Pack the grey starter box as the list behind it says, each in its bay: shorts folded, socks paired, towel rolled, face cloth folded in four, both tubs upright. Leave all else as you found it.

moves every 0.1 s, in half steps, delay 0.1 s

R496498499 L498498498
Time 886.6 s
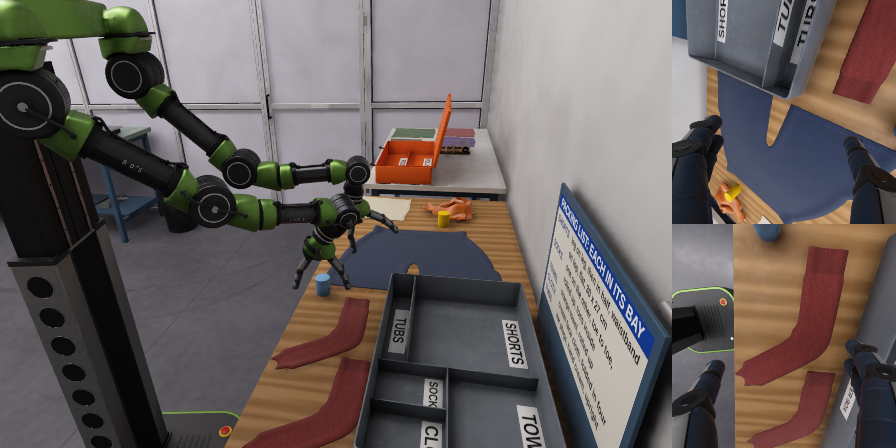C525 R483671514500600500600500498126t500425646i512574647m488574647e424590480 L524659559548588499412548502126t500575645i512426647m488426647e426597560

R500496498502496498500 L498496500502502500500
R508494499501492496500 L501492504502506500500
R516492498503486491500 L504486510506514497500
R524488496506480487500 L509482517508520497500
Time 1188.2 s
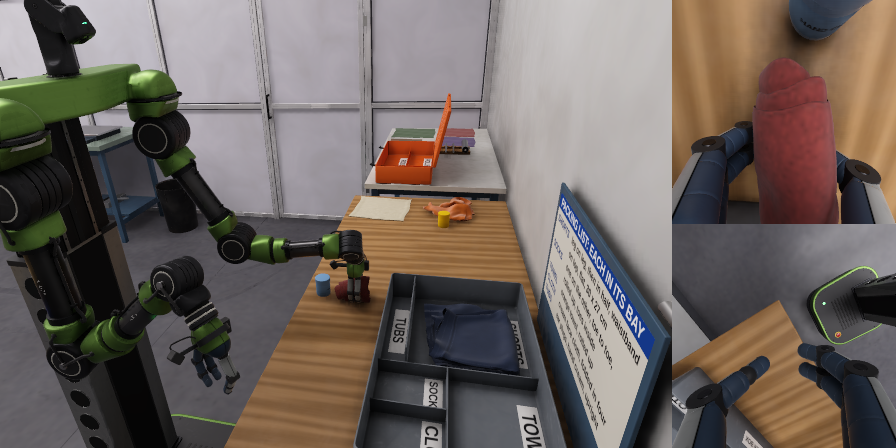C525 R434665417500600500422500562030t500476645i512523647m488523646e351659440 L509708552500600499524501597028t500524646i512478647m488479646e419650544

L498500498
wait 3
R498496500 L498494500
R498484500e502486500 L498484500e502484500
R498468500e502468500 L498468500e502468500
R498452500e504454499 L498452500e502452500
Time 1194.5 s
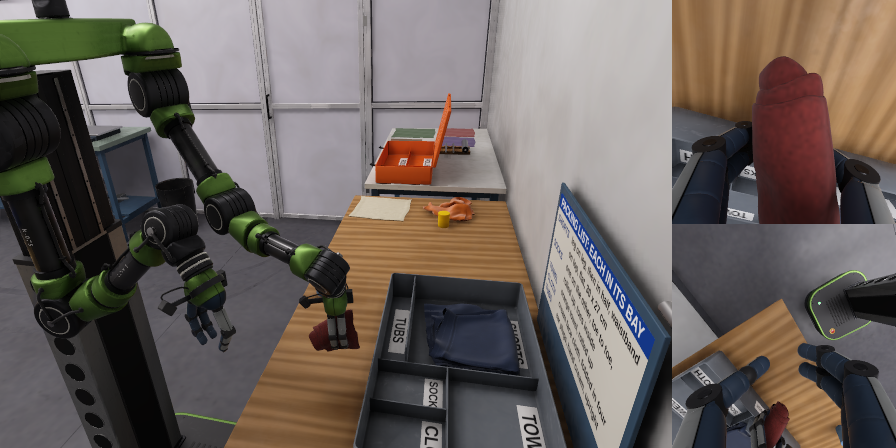C525 R436637417500600500422500563030t500476645i512523647m488523646e354632442 L496677461507600495506505600027t500523646i512479647m488479646e429607505

B507505495
B507505495
R496498503 B508506495
B509506495
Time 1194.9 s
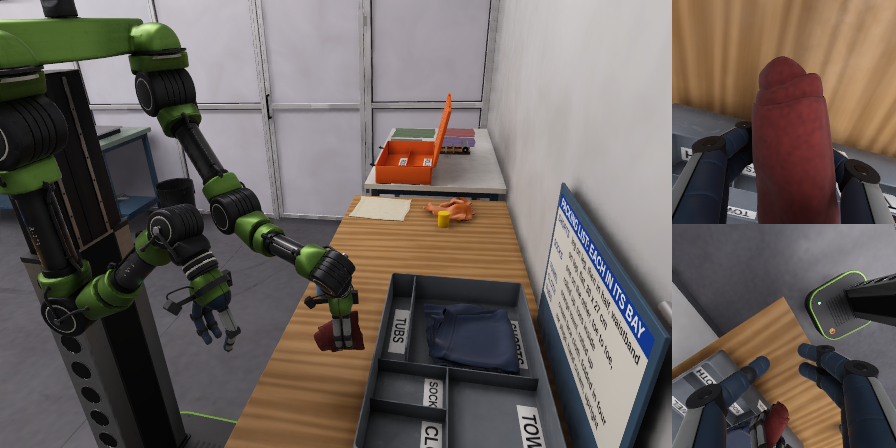C525 R439637417500600500423500564030t500476645i512523647m488523646e357632443 L499677461507600495508505600027t500523646i512479647m488479646e433607505

B509506495
B508506495
B508506495
B509506495
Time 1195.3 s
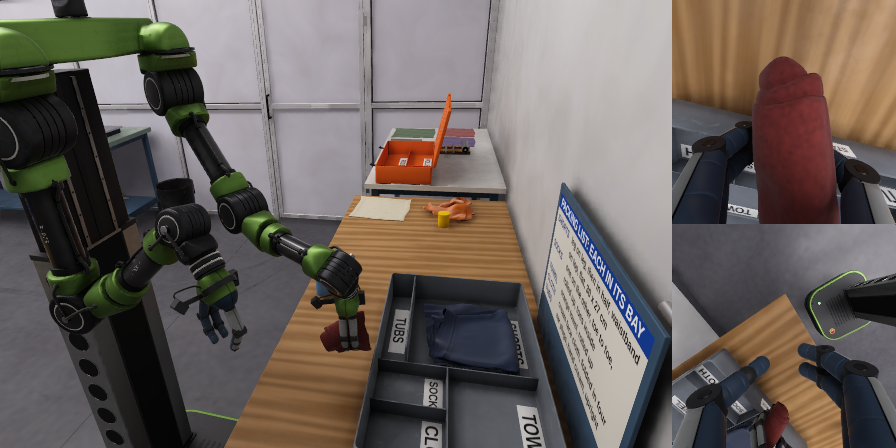C525 R442637417500600500424500565030t500476645i512523647m488523646e360632445 L503677460506600495509505599027t500523646i512479647m488479646e437607506

B508506495
B508506495
B507505495
B507505495
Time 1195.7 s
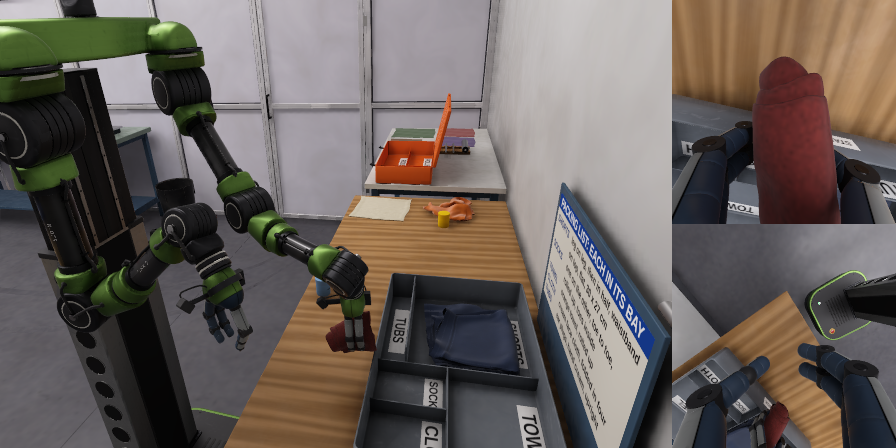C525 R445637417500600500425500567030t500476645i512523647m488523646e363632446 L507677459506600494511505599027t500523646i512479647m488479646e441607506

B506504496
B506504497
B505504497
B504503497
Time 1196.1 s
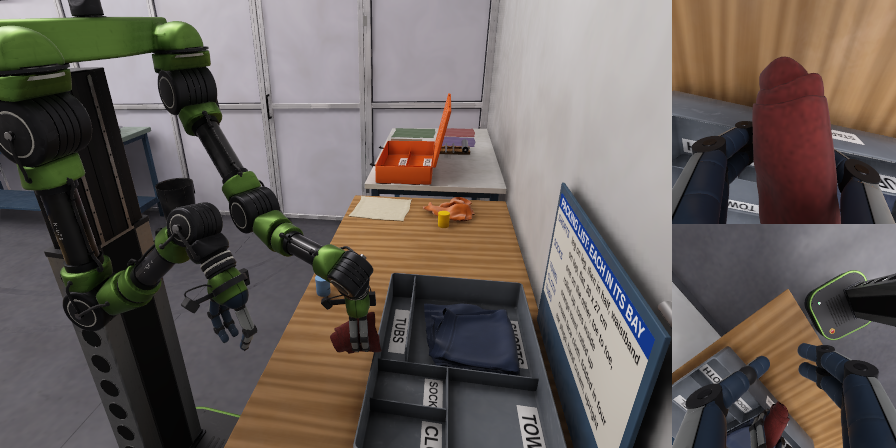C525 R447637417500600500426500567030t500476645i512523647m488523646e365632447 L509677458506600494512505599027t500523646i512479647m488479646e444607506

B503502498
B502502499
B502501499
hold
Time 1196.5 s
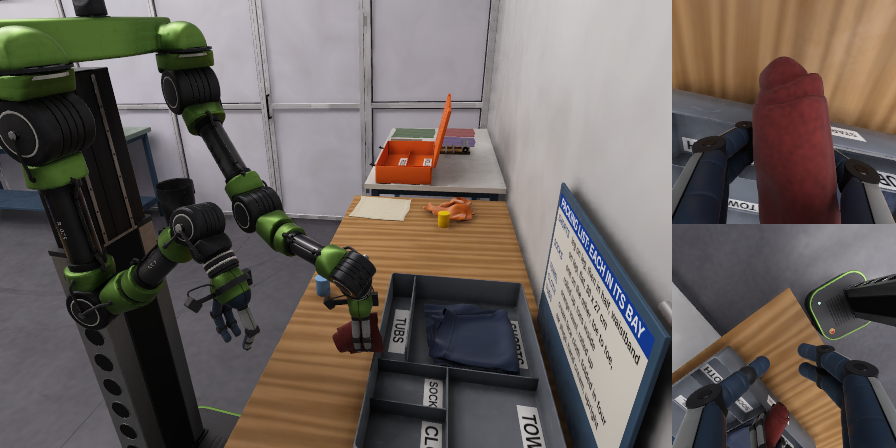C525 R447637417500600500426500568030t500476645i512523647m488523646e366632447 L510677458506600494513505599027t500523646i512479647m488479646e445607506

hold
B501501499
L498498502 B503503498
B504504497
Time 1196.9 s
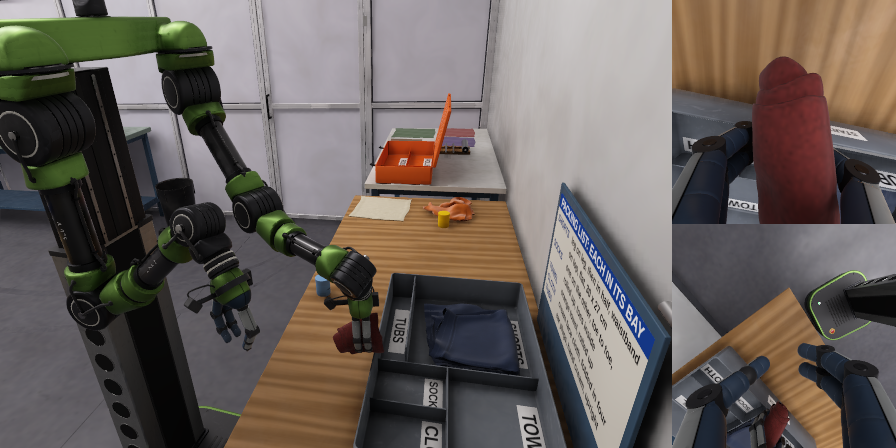C525 R448637417500600500427500568030t500476645i512523647m488523646e367632448 L510677458506600494513505599027t500523646i512479647m488479646e446607506

B505504497
B506504497
B507505496
B508505495
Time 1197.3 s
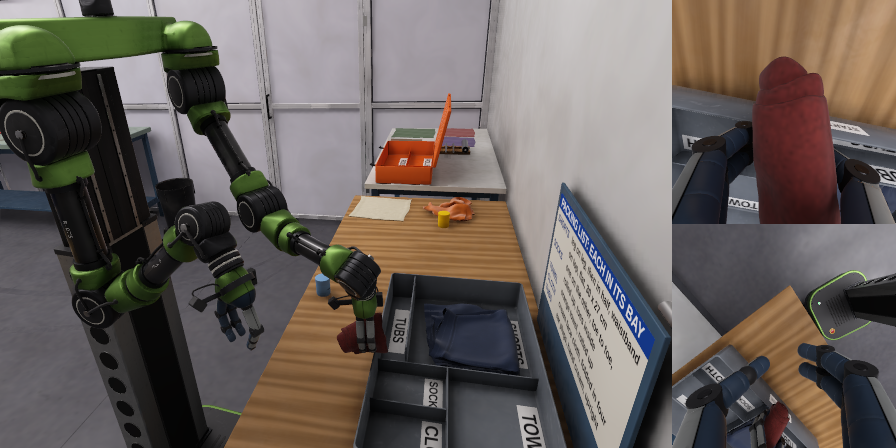C525 R450637418500600500427500569030t500476645i512523647m488523646e369632449 L513677458506600494514505599027t500523646i512479647m488479646e449607506

B508505495
B508506495
B508506495
B509506495
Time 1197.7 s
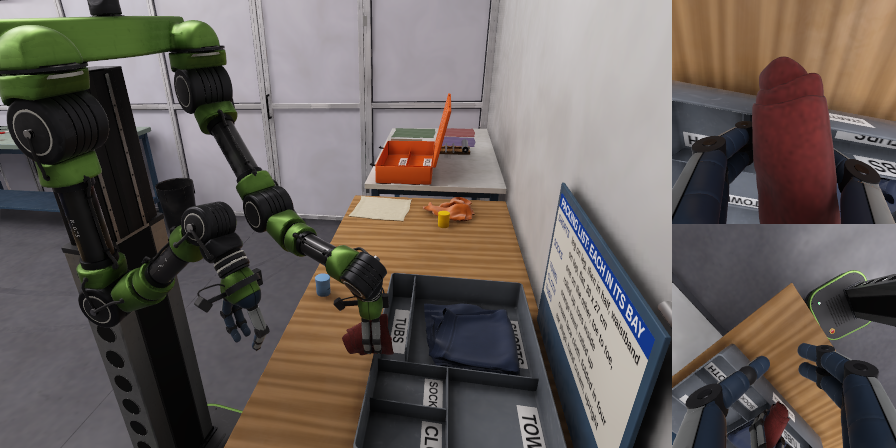C525 R453637417500600500428500570030t500476645i512523647m488523646e373632450 L517677456506600494516505599027t500523646i512479647m488479646e453607506

B508506495
B507505495
B507504496
B506504497
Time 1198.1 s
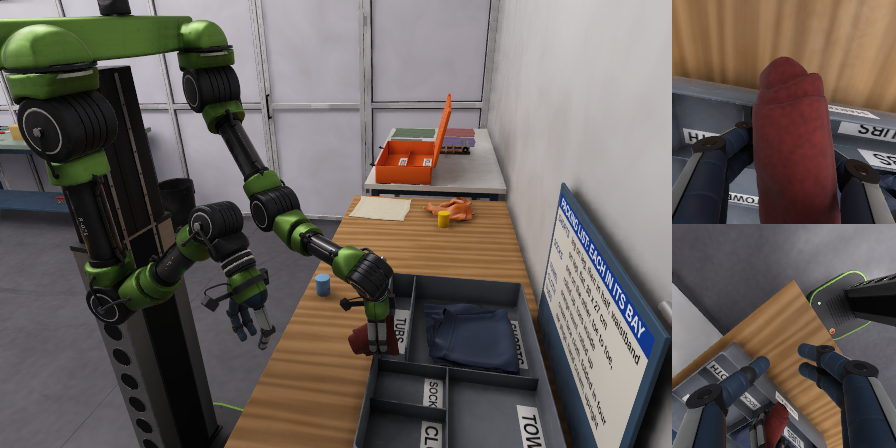C525 R456637417500600500429500571030t500476645i512523647m488523646e376632451 L520677455506600494517505598027t500523646i512479647m488479646e457607506

B505504497
B503503497
B502502498
hold
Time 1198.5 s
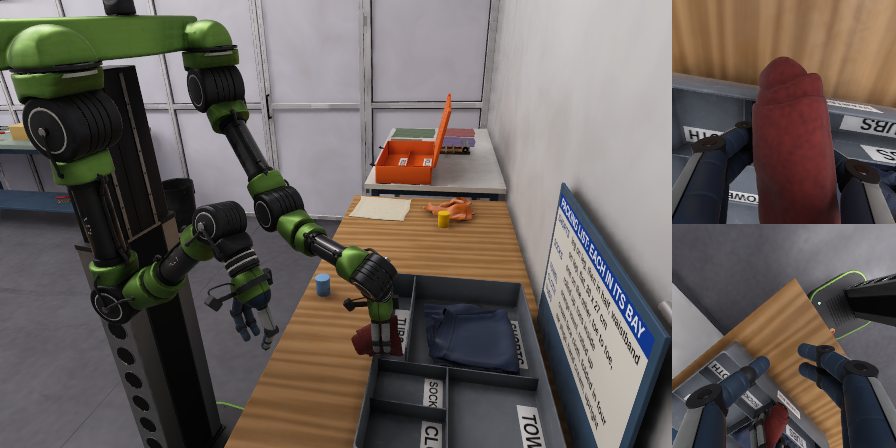C525 R457637417500600500430500571030t500476645i512523647m488523646e377632452 L522677455506600494518505598027t500523646i512479647m488479646e459607506

B501500500
B502501499
B503502498
B503502498
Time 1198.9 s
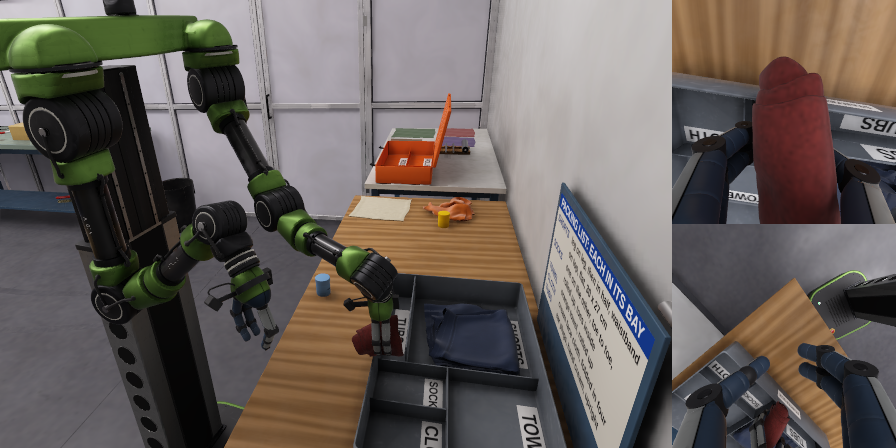C525 R457637417500600500430500572030t500476645i512523647m488523646e378632452 L522677455506600494518505598027t500523646i512479647m488479646e460607506

B504503498
B506504497
B507505496
B507505495
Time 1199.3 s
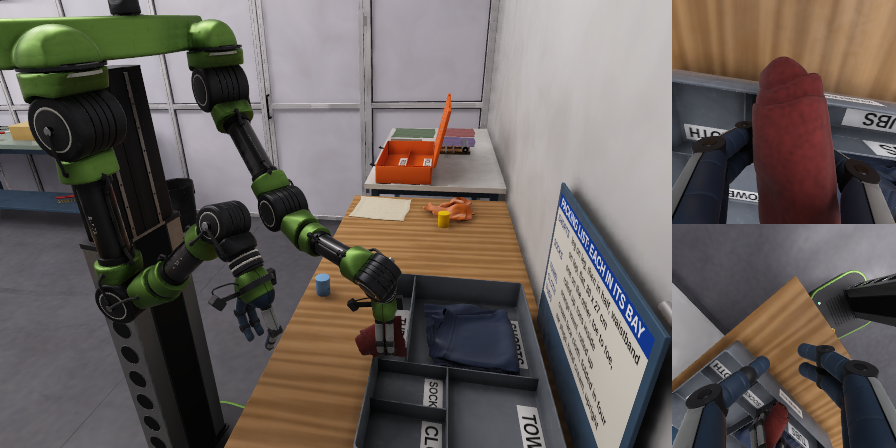C525 R459637417500600500431500572030t500476645i512523647m488523646e380632452 L524677454506600494519505598027t500523646i512479647m488479646e463607506

B507505495
B508506495
B508506495
B508506495
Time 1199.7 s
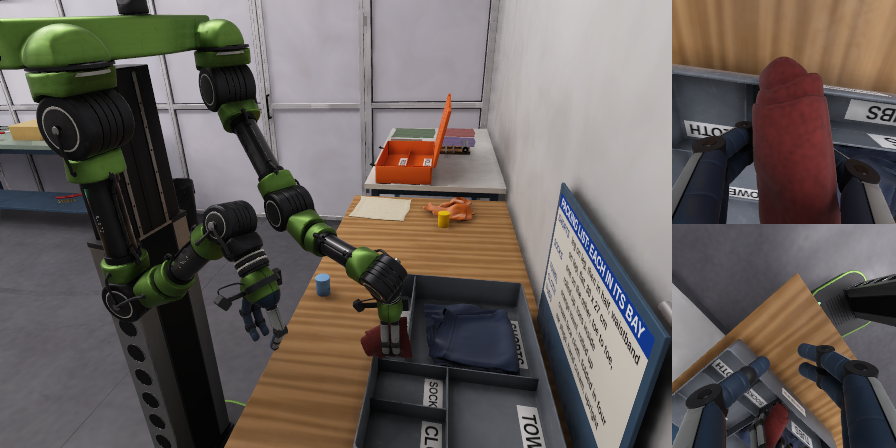C525 R462637417500600500432500573030t500476645i512523647m488523646e383632454 L528677453506600494520505598027t500523646i512479647m488479646e467607506

B508506495
B508506495
B508505495
B508505496
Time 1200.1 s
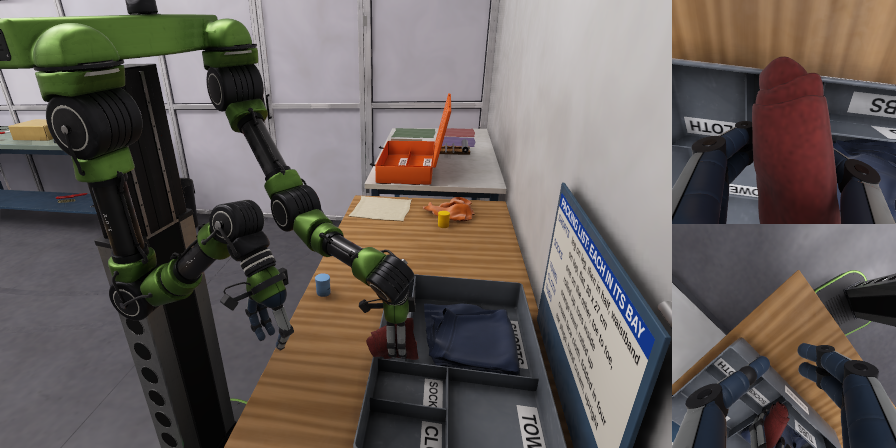C525 R465637417500600500433500574030t500476645i512523647m488523646e387632455 L531677452506600494522505597027t500523646i512479647m488479646e471607505

B507505496
B505504496
B504503497
B503502498
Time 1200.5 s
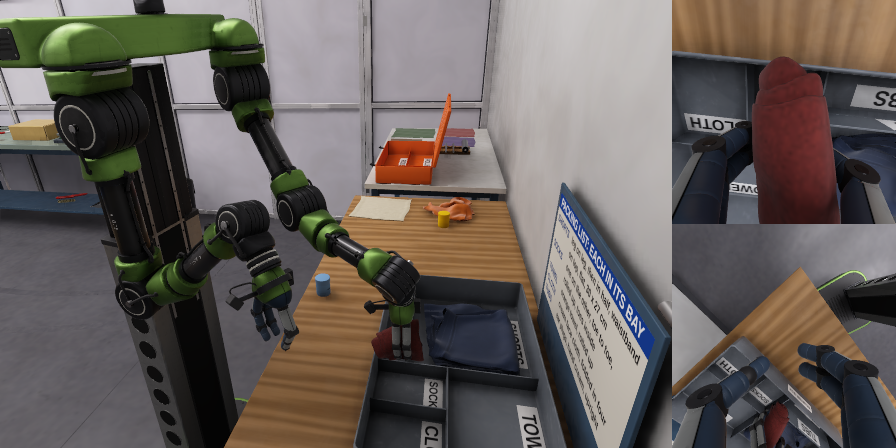C525 R467637417500600500434500575030t500476645i512523647m488523646e389632455 L533677451506600494523505597027t500523646i512479647m488479646e474607505

B502502499
hold
B502501499
B503502498
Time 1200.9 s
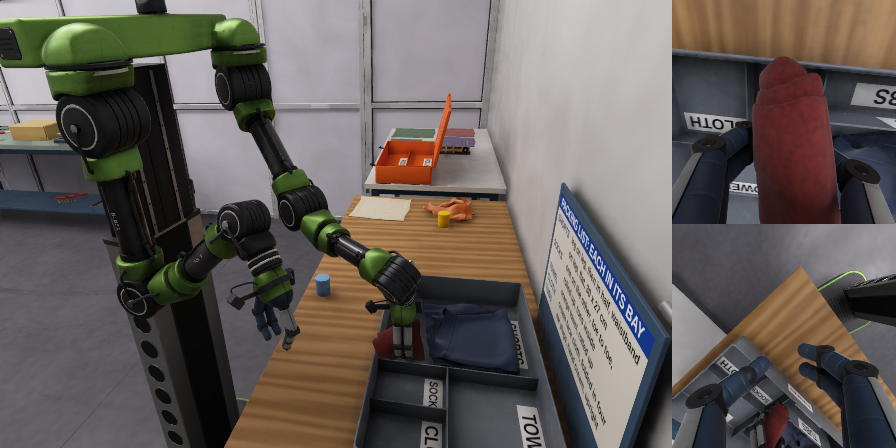C525 R467637417500600500434500575030t500476645i512523647m488523646e390632455 L534677451506600494523505597027t500523646i512479647m488479646e475607505

B505503497
B506504496
B506504497
B504503498
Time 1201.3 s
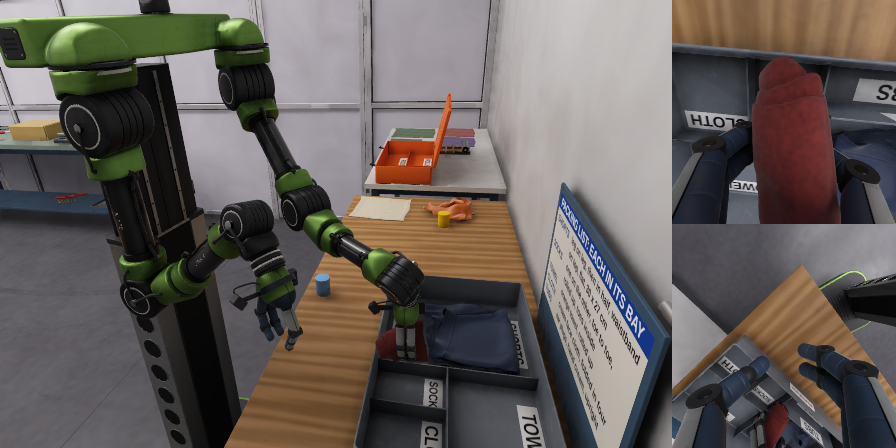C525 R469637416500600500435500576030t500476645i512523647m488523646e392632456 L536677450505600494524505597027t500523646i512479647m488479646e478607505

hold
hold
hold
hold
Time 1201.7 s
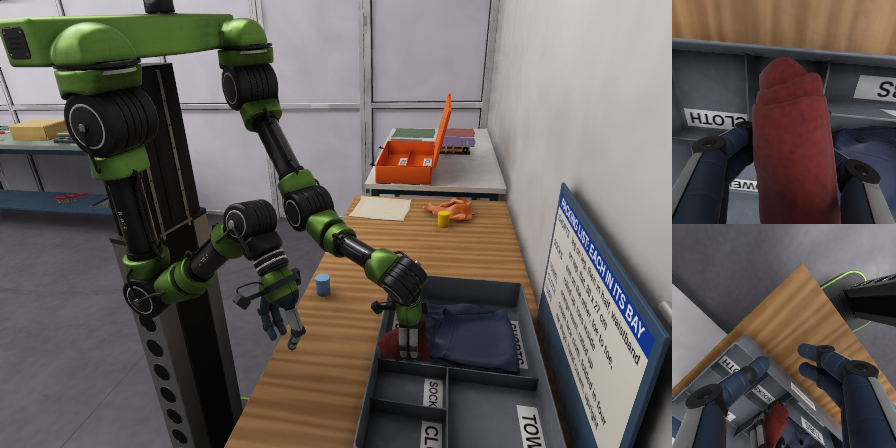C525 R469637417500600500435500576030t500476645i512523647m488523646e392632456 L536677450506600494524505597027t500523646i512479647m488479646e478607505

hold
hold
hold
hold
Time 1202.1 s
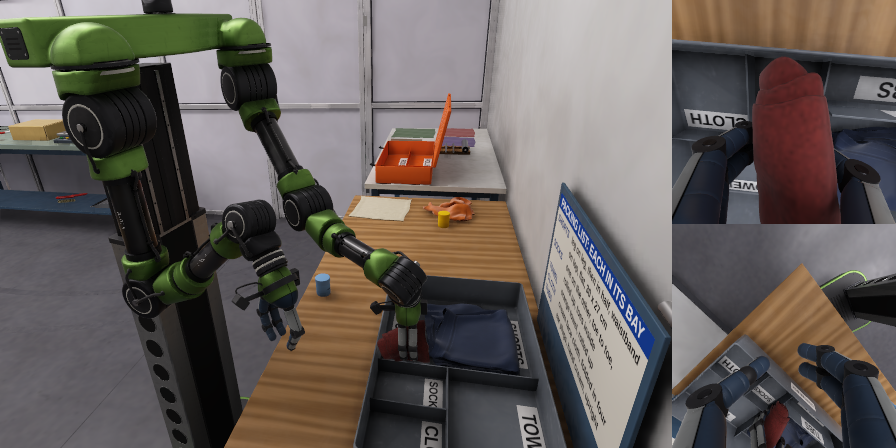C525 R469637417500600500435500576030t500476645i512523647m488523646e392632456 L537677450505600494524505597027t500523646i512479647m488479646e478607505

hold
L499506496502500502500
L502516490504502501500
L506522485507502503500
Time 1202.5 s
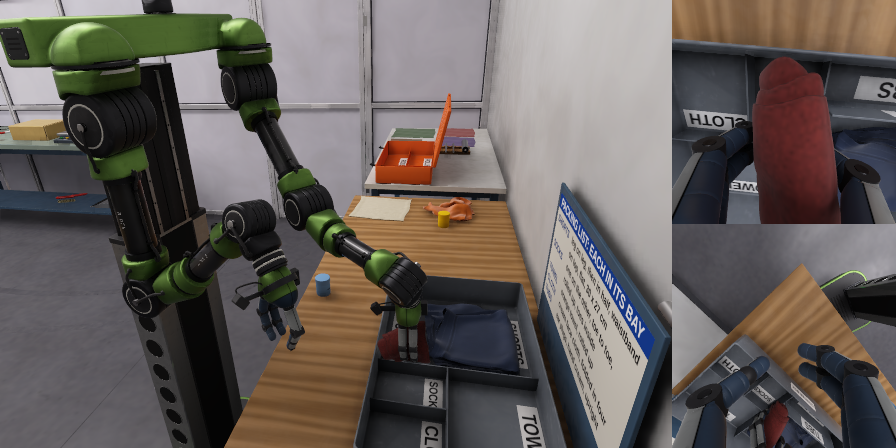C525 R469637417500600500435500576030t500476645i512523647m488523646e392632456 L537678449505600495525504597027t500523646i512479647m488479646e479605503

L504522487507502503500
L501512492
L500504498
L498500502
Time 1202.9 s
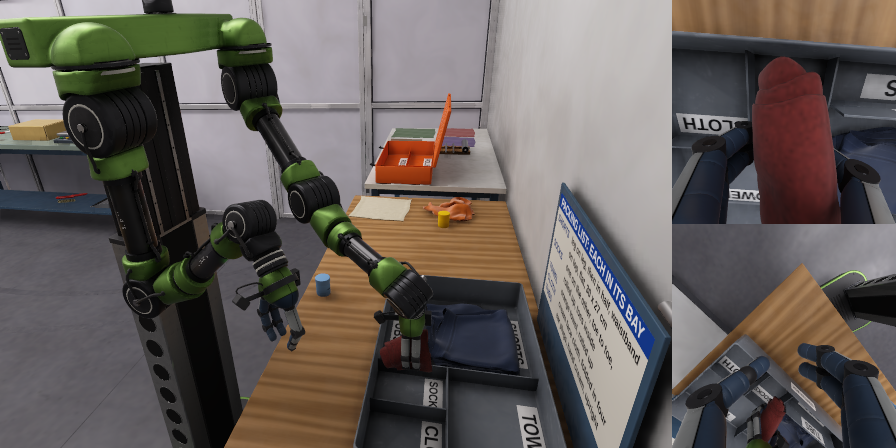C525 R469637416500600500435500576030t500476645i512523647m488523646e392632456 L537682446503600498525501597027t500523646i512479647m488479646e482598497

L499498504500500500500
hold
hold
hold
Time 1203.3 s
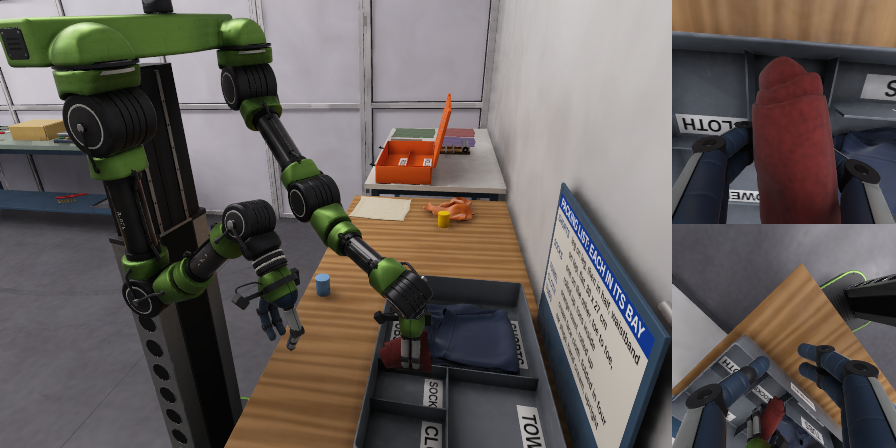C525 R469637417500600500435500576030t500476645i512523647m488523646e392632456 L538682447503600498525501597027t500523646i512479647m488479646e483598497

hold
R498500502
R498508502e504510499 L498506502e501504496
R498522502e504524499 L498522502e503520495
R498540502e502540500 L498540502e503534495
R500554502e498548500 L498554502e505538493
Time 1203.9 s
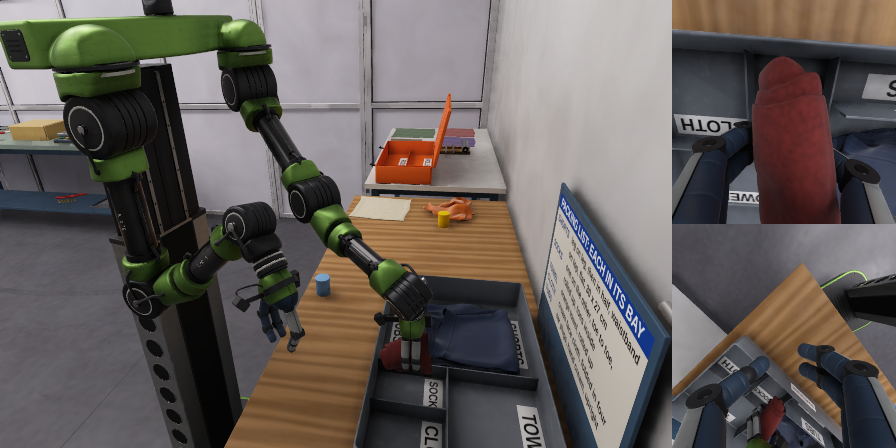C525 R469640417500600500435500576030t500476645i512523647m488523646e392635456 L537684447503600498525501597027t500523646i512479647m488479646e483601497

R500560502e496550503 L498560502e507536491
R498556502e498550500 L498554502e505540493
R499552504e500550500 L499550504e503544495
R499548504e502550500 L499546504e502546498
